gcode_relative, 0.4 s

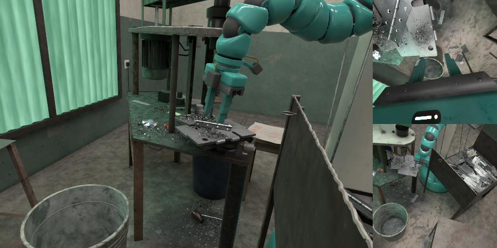R 170 -507 715, -6 -15 -99, 63 76 -15, 48. Camera 757 -403 898, -90 -28 -35, -32 95 7

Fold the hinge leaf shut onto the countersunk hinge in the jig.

G91 G1 X-72.5 Y46.0 Z-5.6 A-5.4 B-3.7 C-7.0 S47.8
